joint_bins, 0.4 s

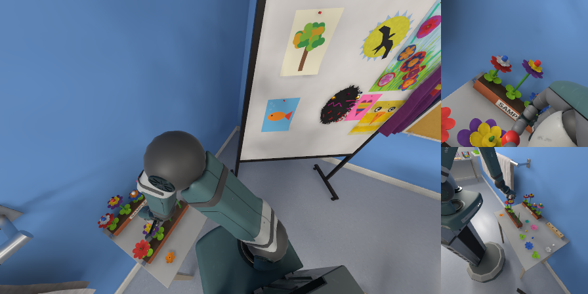R joints -55 31 134 -22 13, 302 385 228, -10 9 -99, 71 70 0, 5, tips 18 32 106, 18 60 108, 7 45 63. Torso joints 811. Base. Camera 14 148 962, 64 -21 -74, -32 -95 0

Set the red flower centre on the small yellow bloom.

127 128 126 129 128 0 128 128 128 128 128 128 128 128 128 128 128 128 128
